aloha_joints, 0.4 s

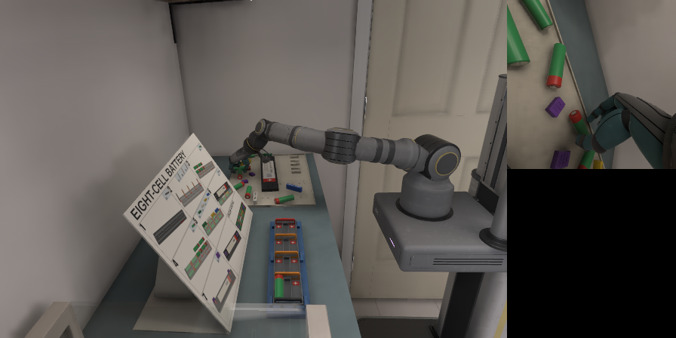R joints 164 -77 101 74 103 48 -83, 630 -256 887, 5 -43 -90, 99 11 0, 16, tips 13 20 105, 13 60 106, 6 36 62. Torso joints 511. Base. Camera 461 853 1389, 9 -91 -41, -100 -8 -6
[2.861, -1.339, 1.757, 1.284, 1.805, 0.846, -1.457, 0.19, 0.013, 0.020, 0.105, 0.013, 0.060, 0.106, 0.006, 0.036, 0.062, 0.511, 0.000, 0.000, 0.000]

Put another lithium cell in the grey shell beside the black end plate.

[2.863, -1.348, 1.776, 1.286, 1.816, 0.828, -1.470, 0.20, 0.013, 0.019, 0.105, 0.013, 0.059, 0.106, 0.006, 0.036, 0.062, 0.511, 0.000, 0.000, 0.000]
